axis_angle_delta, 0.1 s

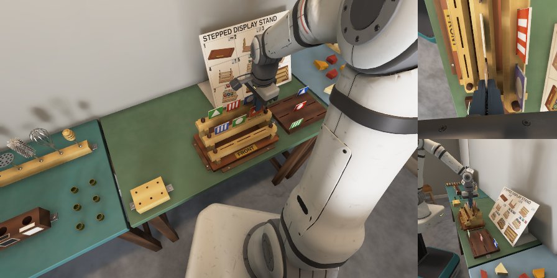R 487 84 158, 6 -8 -99, 79 61 0, 1. Camera -7 163 673, 54 10 -83, 18 -98 0

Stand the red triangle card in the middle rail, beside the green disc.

position: 0.0 0.0 -0.7; rotation: 0.83 0.56 -0.01 0.3; gripper: 0.0
